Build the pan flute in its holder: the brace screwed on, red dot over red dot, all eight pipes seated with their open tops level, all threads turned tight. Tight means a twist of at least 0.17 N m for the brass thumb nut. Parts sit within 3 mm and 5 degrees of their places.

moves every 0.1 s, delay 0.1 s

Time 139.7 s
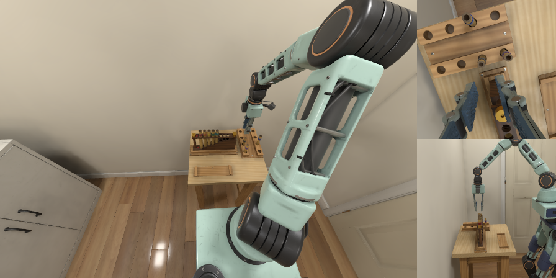C551 R556645382500600500504500400030e558521313

R543515504
R539515504500501499500
R529514503
R517511502
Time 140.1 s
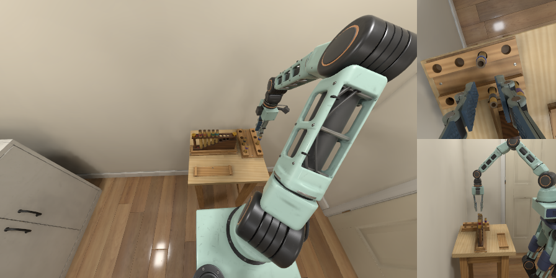C551 R574651384500600500503500400030e566527316

R509507500
hold
hold
hold
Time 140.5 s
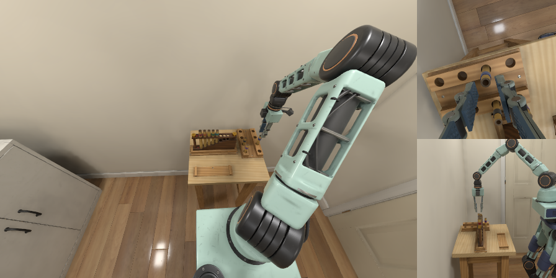C551 R577654384500600500503500400030e568529316

hold
R500508501
R500517502
R500519501
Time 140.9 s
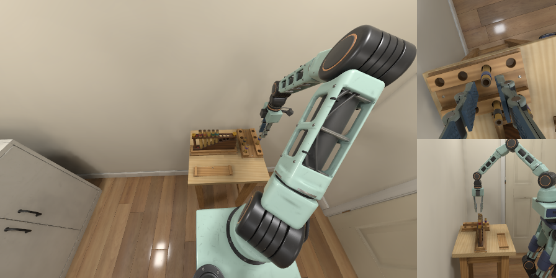C551 R577656384500600500503500400030e568531318

R500515500
R499508500
hold
hold
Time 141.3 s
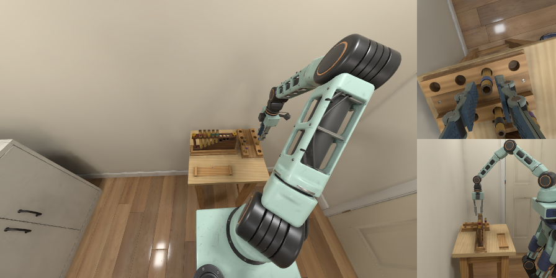C551 R577661384500600500503500400030e569533320

R500500500500500500479
hold
hold
hold
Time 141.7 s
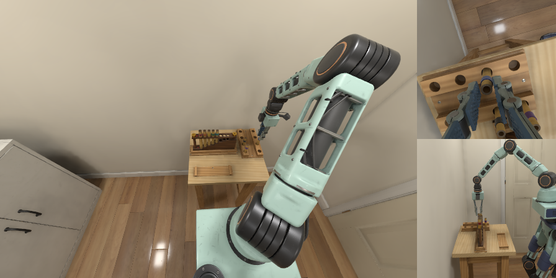C551 R577661384500600500503500400015e569533320

hold
hold
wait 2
R500489500
R500475500
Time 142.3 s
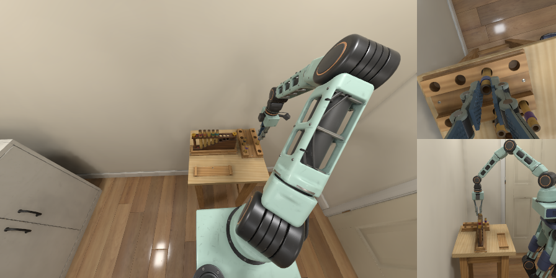C551 R577661384500600500503500400015e568532319

R498462499
R494454499
R485452498
R475455497
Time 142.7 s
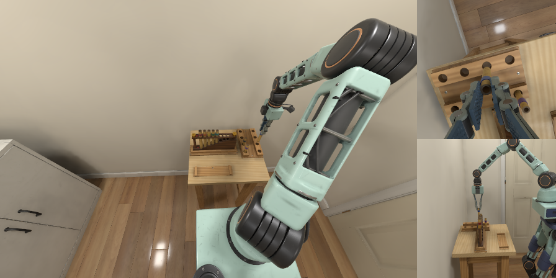C551 R575644384500600500503500400015e564522311

R467461496
R462466496
R458471496
R454477495500500501500
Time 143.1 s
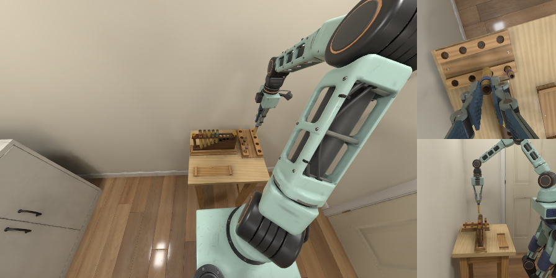C551 R560627382501600500503500400015e554514305

R452482495
R451485495
R449489494
R449493494
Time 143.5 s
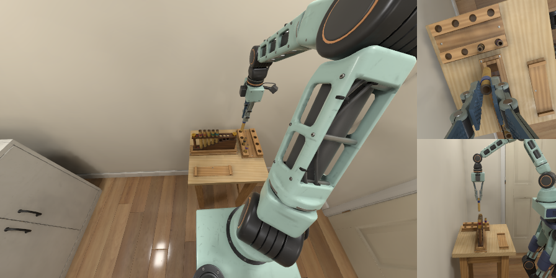C551 R539619380501600501504501400015e545510301

R451499495
R455504496
R468509497
R481511498
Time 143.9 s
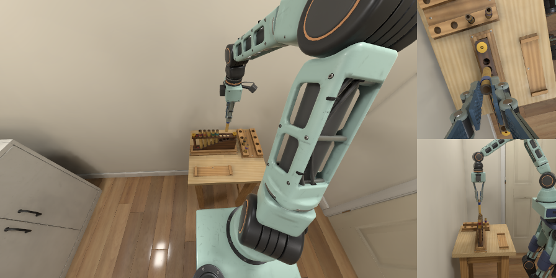C551 R519619377501600500504500400015e539510302

R492508499
R498503499500500501500
hold
R501500500
